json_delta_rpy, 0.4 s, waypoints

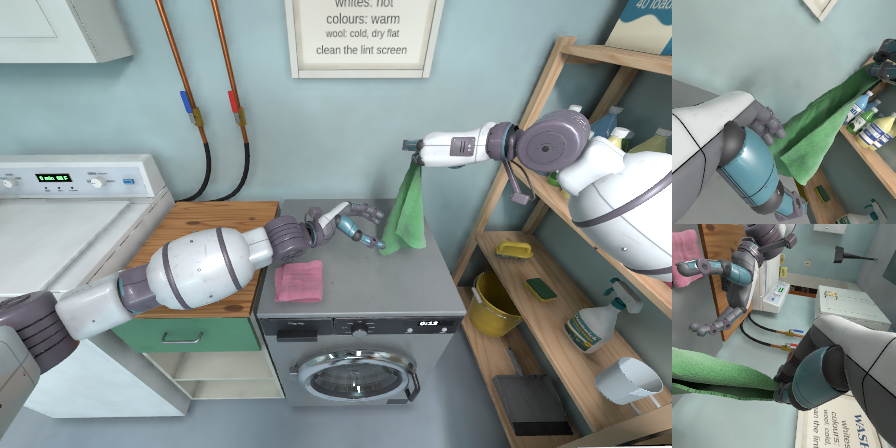R 737 -200 1247, 90 12 -43, -9 99 8, 0, tips 20 48 154, 30 66 156, 6 68 153. L 681 -110 1061, -6 -93 -36, -100 6 0, 90, tips 21 -3 153, 30 -113 155, 5 -113 155. Base. Head 0 40. Camera 159 0 1518, 76 0 -64, 0 -100 0

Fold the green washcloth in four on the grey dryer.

{"right": {"position": {"x": 0.0, "y": -0.1, "z": -1.0}, "rotation": {"roll": 0.0, "pitch": 0.5, "yaw": 0.0}, "thumb": {"thumb_x": 2.5, "thumb_y": 16.6, "thumb_z": -5.2}, "index": {"index_x": -0.3, "index_y": -13.6, "index_z": -4.8}, "middle": {"middle_x": 0.1, "middle_y": 0.6, "middle_z": -0.2}}, "left": {"position": {"x": 4.0, "y": -18.0, "z": 4.0}, "rotation": {"roll": -2.8, "pitch": 0.0, "yaw": 4.5}, "grip": 0.76, "thumb": {"thumb_x": 0.0, "thumb_y": 0.1, "thumb_z": 0.0}, "index": {"index_x": -0.1, "index_y": -0.2, "index_z": 0.0}, "middle": {"middle_x": 0.0, "middle_y": -0.2, "middle_z": 0.0}}, "base": {"forward": 0.1, "left": 0.3, "turn_left": 0.0}}
